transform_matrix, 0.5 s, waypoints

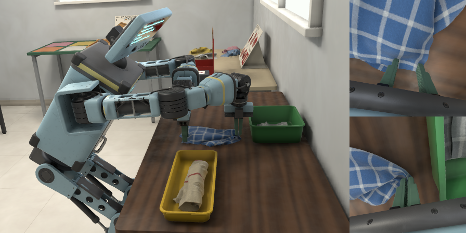R 647 -98 40, -1 0 -100, 100 0 -1, 3. L 430 -97 21, 0 0 -100, -1 -100 0, 38. Base. Camera 583 -1496 645, -13 93 -35, 99 11 -6
right matrix: 0.001 1.000 -0.007 0.647 1.000 -0.001 0.005 -0.098 0.005 -0.007 -1.000 0.040; gripper: 0.003
left matrix: 1.000 -0.009 0.003 0.430 -0.009 -1.000 0.003 -0.097 0.003 -0.003 -1.000 0.021; gripper: 0.038
base: 0.000 0.000 0.000

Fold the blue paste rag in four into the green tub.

right matrix: 0.001 1.000 -0.006 0.647 1.000 -0.001 0.005 -0.098 0.005 -0.006 -1.000 0.040
left matrix: 1.000 -0.010 0.005 0.430 -0.010 -1.000 0.001 -0.097 0.005 -0.001 -1.000 0.017
